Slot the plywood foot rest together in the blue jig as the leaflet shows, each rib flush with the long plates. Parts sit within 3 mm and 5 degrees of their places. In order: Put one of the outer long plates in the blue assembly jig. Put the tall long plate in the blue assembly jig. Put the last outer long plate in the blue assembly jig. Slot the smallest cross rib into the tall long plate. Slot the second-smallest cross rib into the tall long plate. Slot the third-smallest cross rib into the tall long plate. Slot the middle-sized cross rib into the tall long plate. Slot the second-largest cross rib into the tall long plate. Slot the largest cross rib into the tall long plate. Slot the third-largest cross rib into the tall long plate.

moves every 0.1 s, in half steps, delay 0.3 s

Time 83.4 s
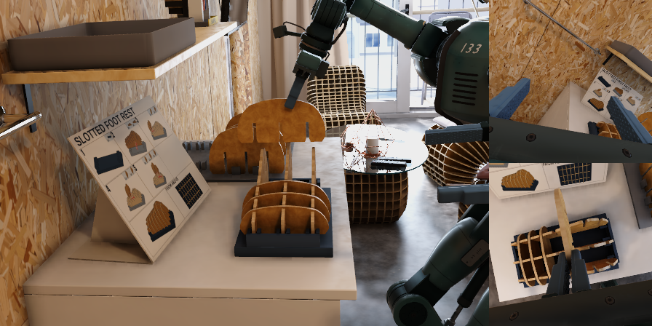C518 R519571573459591506513500599006e558515643 L558562437401507515512465593110e644616467

R501528494
hold
hold
hold
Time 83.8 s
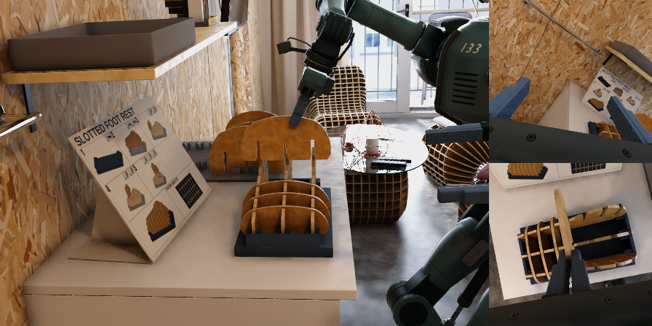C518 R521579564459591505512500599006e555517635 L558562437401507515512465593110e644616467

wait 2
R500524500
R500552500
R502566500
R502562501
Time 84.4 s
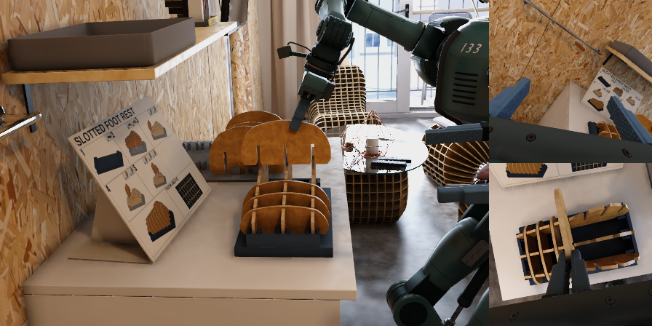C518 R521581564458591504512501599006e554519634 L558562437401507515512465593110e643616467

R502548500
R500534500
R500524500500500498500
R500520502
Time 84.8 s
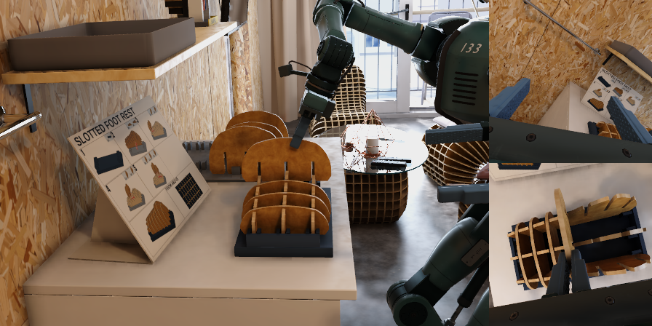C518 R521592564458591505512501599006e552523633 L558562437401507515512465593110e643616467

R500524502
R500530500
R500540500e494514491
R500546500e493516489
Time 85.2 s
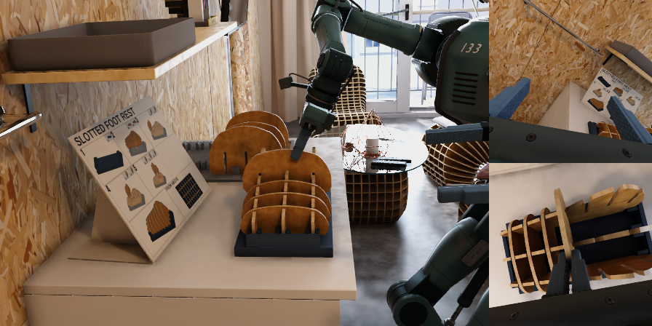C518 R521598564459591504512501599006e551526633 L558562437401507515512465593110e644616467

R500544500
R500534500
R500520500
R500508500
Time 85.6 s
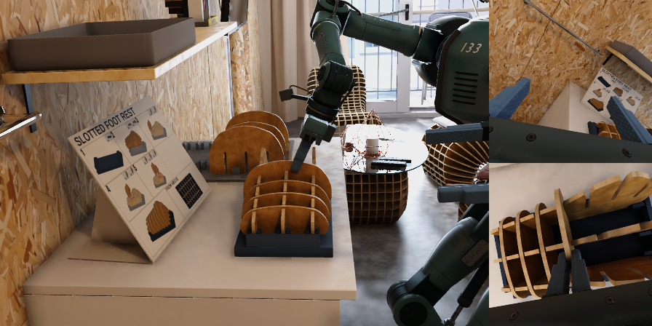C518 R521606564458591504512501599006e549530631 L558562437401507515512465593110e644615467

hold
hold
R500506500500500498513
hold
hold
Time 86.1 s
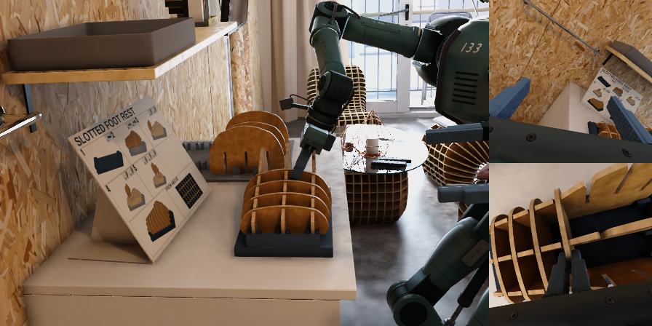C518 R521609564458591504512501599006e549531631 L559562437401507515512465593110e644615467

hold
R500488502
R501466504500500502500
R503454512
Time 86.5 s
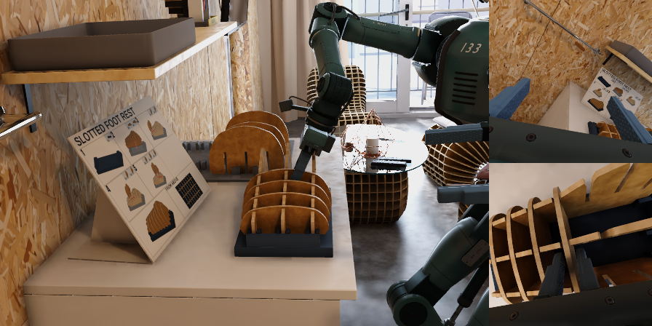C518 R521610564459591504512501599019e549531631 L558562437401507515512465593110e644616467

R505454521
R508464533
R512472549500498500500
R516480566
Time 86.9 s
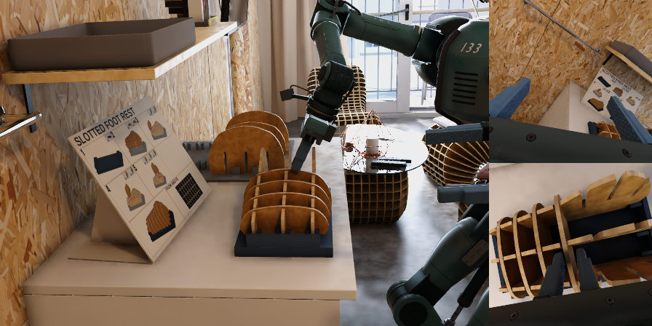C518 R521603565458591504512501599019e550528633 L558562437401507515512465593110e644615467

R517488580e528486580
R516496593e534492590
R514500600e541504599
R509500605e550510603
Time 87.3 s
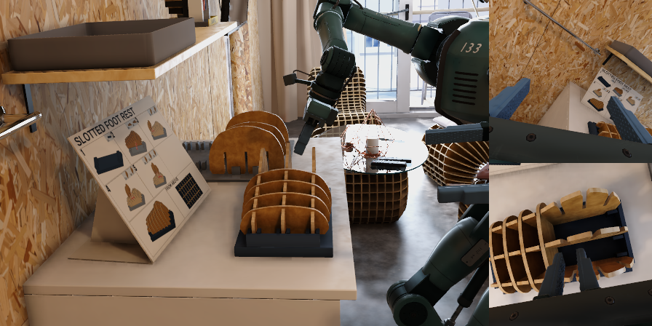C518 R524597577458591504511501599019e553524644 L558562437401507515512465593110e644615467

R501500607500498500500e559514601
R495500608
R492502609
R487504608
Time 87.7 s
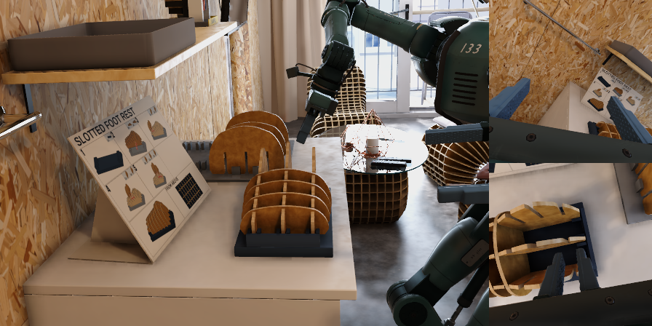C518 R526597599458591503511501599019e562525665 L558562437401507515512465593110e643616467

R483504607e575534570
R481504608502502501500e572538559
R478502606e571552555
R478504606
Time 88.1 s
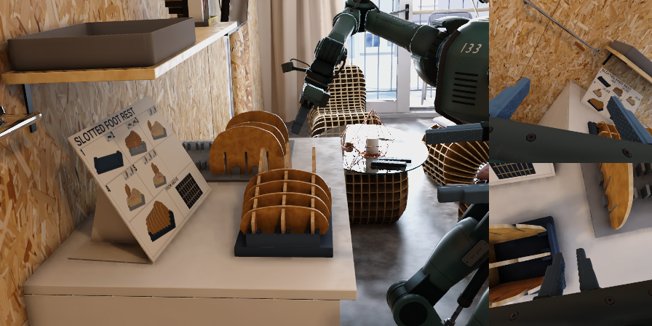C518 R524597625457590503510502599019e581533689 L558562437401507515512465593110e643616467

R478504606
R476502607
R478502606
R478504606500500502500
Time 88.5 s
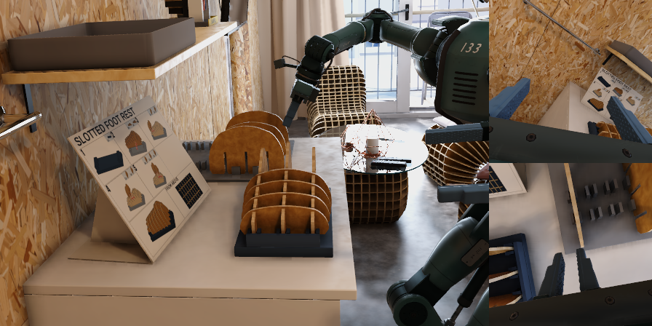C518 R519598648457590504511501599019e596543698 L558562437401507515512465593110e644616467

R479504608
R479504608
R478502606
R478504606502502501500
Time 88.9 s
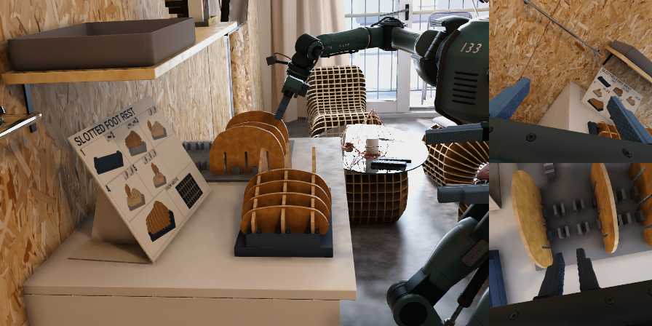C518 R514598671456590504511501599019e606549702 L558562437401507515512465593110e644616467

R480504604
R484502596
R489502581
R489502566
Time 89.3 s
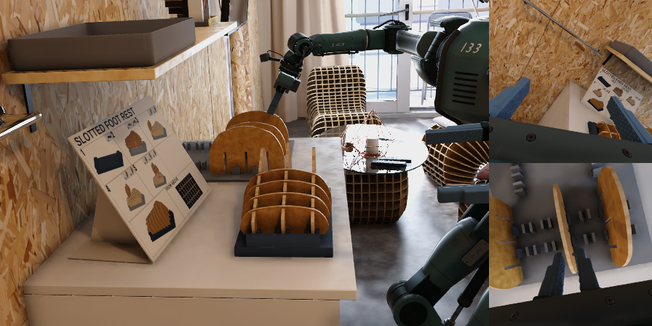C518 R510599691456590505512501599019e608551703 L558562437401507515512465593110e644616467

R491500556
R495500538
R498500519
hold
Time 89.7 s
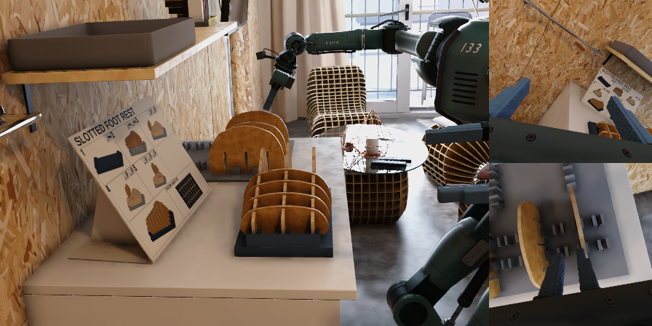C518 R508600708456589505512501599019e607551702 L558562437401507515512465593110e644616467

hold
hold
R492516502500500502500
R486532501
R484536502
